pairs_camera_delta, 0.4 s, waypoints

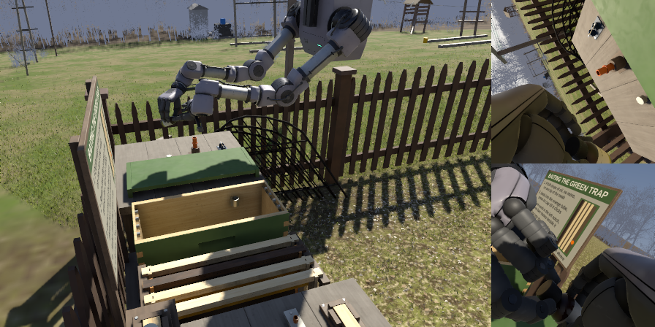R -318 -185 1509, -9 99 9, -45 4 -89, 26, tips 15 24 125, 22 65 126, 5 65 125, -12 43 56, -28 41 51. L -279 -187 1492, -87 18 46, -41 25 -88, 30, tips 15 -24 124, 22 -70 125, 5 -69 125, -11 -40 66, -27 -38 60. Base. Camera 783, -1 -88 -47

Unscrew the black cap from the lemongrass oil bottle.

R: position x=+0 y=-1 z=-1 rotation rx=+4.3 ry=-0.7 rz=-1.9 grip=-15 thumb thumb_x=+4 thumb_y=+40 thumb_z=-17 index index_x=-2 index_y=-22 index_z=-9 middle middle_x=+0 middle_y=-18 middle_z=-8 ring ring_x=+0 ring_y=-1 ring_z=+0 little little_x=+0 little_y=+0 little_z=+0 | L: position x=+0 y=+0 z=+0 rotation rx=-10.4 ry=+2.4 rz=+4.9 grip=-1 thumb thumb_x=+0 thumb_y=+0 thumb_z=+0 index index_x=+0 index_y=-1 index_z=+0 middle middle_x=+0 middle_y=+0 middle_z=+0 ring ring_x=+0 ring_y=+0 ring_z=-1 little little_x=+0 little_y=+0 little_z=+0 | base forward=+0 left=+0 turn_left=+0.0
